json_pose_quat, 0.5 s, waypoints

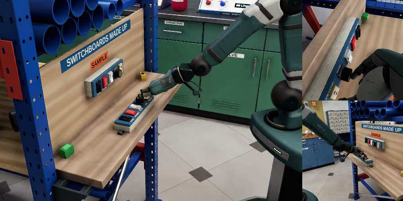R 509 -240 929, 31 -76 -58, 93 37 2, 29, tips 15 16 124, 14 77 125, 6 43 74. Base. Camera 909 936 1551, -30 -83 -47, -94 34 -1
{"arm": {"position": [0.509, -0.240, 0.929], "rotation": [0.386, 0.503, 0.732, -0.251], "gripper": 0.029, "thumb": [0.015, 0.016, 0.124], "index": [0.014, 0.077, 0.125], "middle": [0.006, 0.043, 0.074]}, "base": [0.000, 0.000, 0.000]}

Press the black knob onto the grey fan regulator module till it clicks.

{"arm": {"position": [0.481, -0.215, 0.960], "rotation": [0.381, 0.491, 0.742, -0.252], "gripper": 0.036, "thumb": [0.015, 0.011, 0.124], "index": [0.015, 0.082, 0.126]}}
